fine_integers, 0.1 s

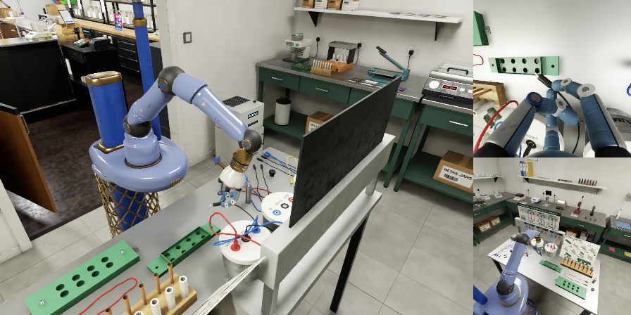R 535 8 129, -24 -27 -93, 50 79 -36, 15, tips 0 28 100, 8 3 143, -8 4 143. Base. Camera 1102 -564 794, -57 64 -51, 75 67 2
53541,848,12904,-8371,-28273,5018,1488,0,2832,10044,803,337,14340,-837,403,14335,0,0,0

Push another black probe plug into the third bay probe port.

54960,-315,15323,-3586,-29567,5626,0,0,2824,10051,176,318,14065,-149,336,14011,4,-1,0
